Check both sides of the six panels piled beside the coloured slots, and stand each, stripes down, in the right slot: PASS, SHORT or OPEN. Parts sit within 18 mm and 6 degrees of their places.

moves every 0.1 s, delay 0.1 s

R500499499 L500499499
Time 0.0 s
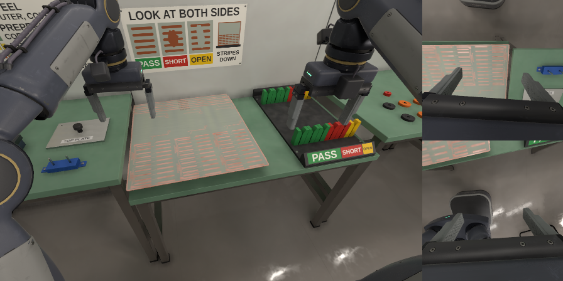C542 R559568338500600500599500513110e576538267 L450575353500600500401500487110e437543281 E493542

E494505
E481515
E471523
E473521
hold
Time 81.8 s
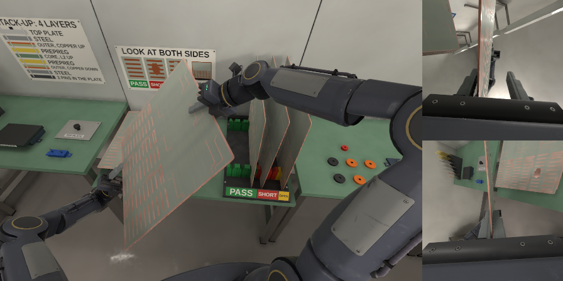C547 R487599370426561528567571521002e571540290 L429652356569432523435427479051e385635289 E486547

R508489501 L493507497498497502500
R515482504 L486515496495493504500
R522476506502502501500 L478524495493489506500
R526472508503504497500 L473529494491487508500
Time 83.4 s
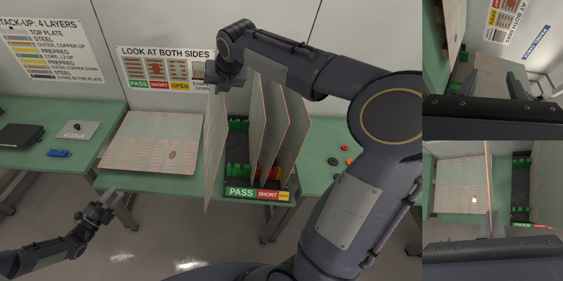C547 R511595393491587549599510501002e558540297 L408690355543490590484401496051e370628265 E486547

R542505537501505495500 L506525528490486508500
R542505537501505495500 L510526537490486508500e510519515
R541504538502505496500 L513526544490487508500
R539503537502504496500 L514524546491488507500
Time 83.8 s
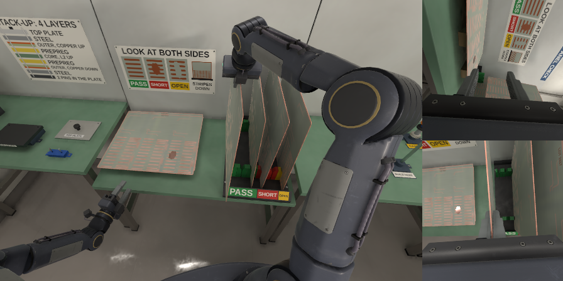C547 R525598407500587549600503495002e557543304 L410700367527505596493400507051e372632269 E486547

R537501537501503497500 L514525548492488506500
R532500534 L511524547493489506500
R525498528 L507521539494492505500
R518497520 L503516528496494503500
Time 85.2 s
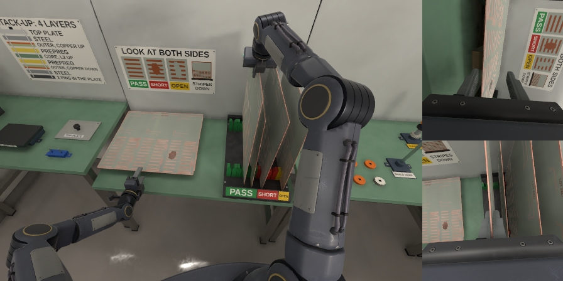C547 R543600426504587549600500491002e555555320 L415714393507521598501402521051e387644287 E486547

R500497498502500500500
hold
hold
R501498506 L500500505
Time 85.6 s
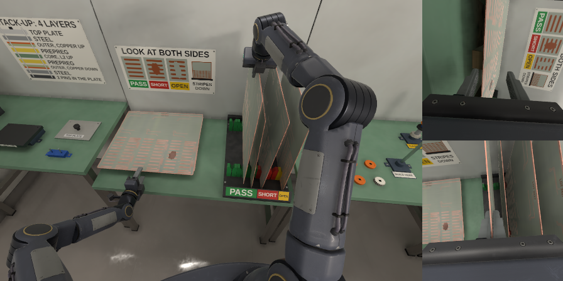C547 R543600426504586550600500491002e556555319 L416714393507521598501402521051e387644287 E486547

R501500514 L500501511e508508506
R502506522 L501503518
R502510523502500499500 L500504519500501500500
R502515515 L500502518
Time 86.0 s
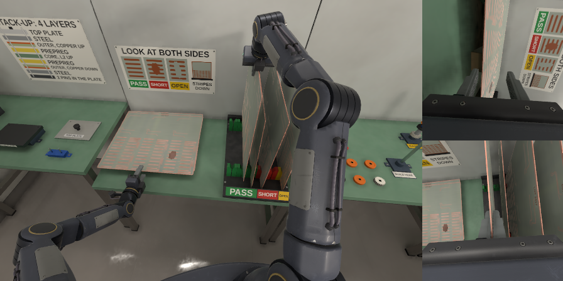C547 R543602432504587550600500492002e554560325 L416715397507521598501402521051e390646289 E486547

R501519506 L500502512500501500460
R501520500 L501500506500500500460
R501519497 L500499501500500500460
R500520498 L500499499500500500460
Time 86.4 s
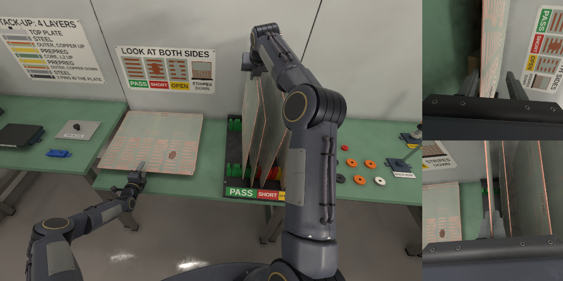C547 R544610437505586551600500491002e553565329 L415716403508521597502402521043e394648293 E486547

R500520498 L500497500500500500471
R500520498
R500519497e504506505
R500516497 L500499499500500500500
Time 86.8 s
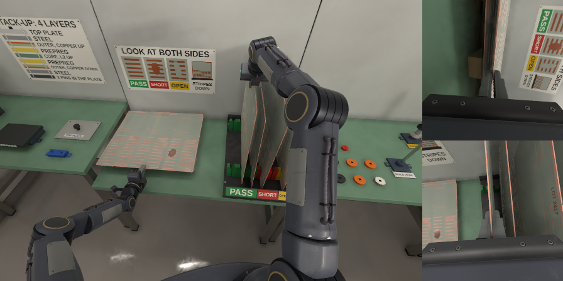C547 R543621437505586551600500491002e555566329 L416716403508521597502402521004e395648293 E486547

R500514498
R500511499
R500508498 L500499497
R500503498 L499498488501500500500
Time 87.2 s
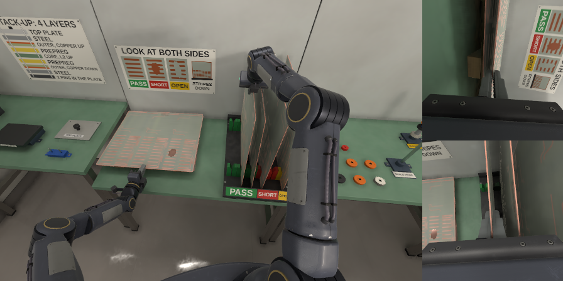C547 R543628437504586550600500491002e555567330 L416716403508520598502402520004e395648293 E486547

L498498477503500500500
L496498465506500500500
L496498458508500499500e482508473
L496501455508500499500e484512471
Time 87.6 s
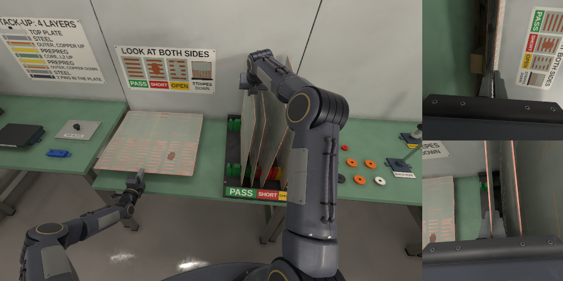C547 R543629436504586550600500491002e555567330 L415716395508514599501401514003e390649288 E486547

L496504456508500499500
L497509466507500499500
L499511477505500500500
L500506489
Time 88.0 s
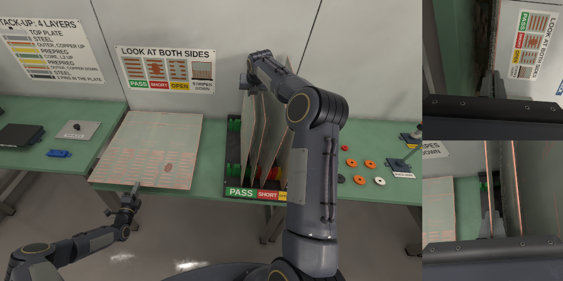C547 R543629436505586550600500491002e556567330 L414718378509502600500400502002e386654277 E486547

hold
L500498499
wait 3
R501499499500500500522 L500498499501500500521
hold
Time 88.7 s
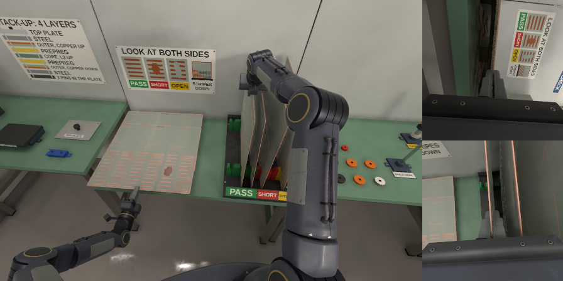C547 R543629437505586550600500491002e555567330 L413720375509500600500400500001e386656276 E486547

hold
hold
hold
R500501498
